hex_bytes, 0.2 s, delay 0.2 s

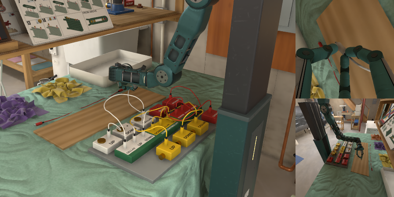R -77 662 1587, 16 80 58, -21 60 -77, 13, tips 0 -24 152, 9 5 150, -9 5 150. Base. Camera 1549, 1 42 91, 100 -2 0

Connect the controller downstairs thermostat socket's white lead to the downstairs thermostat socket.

8788A75DD6B26A090DFFF800800800800800800800800800800800800
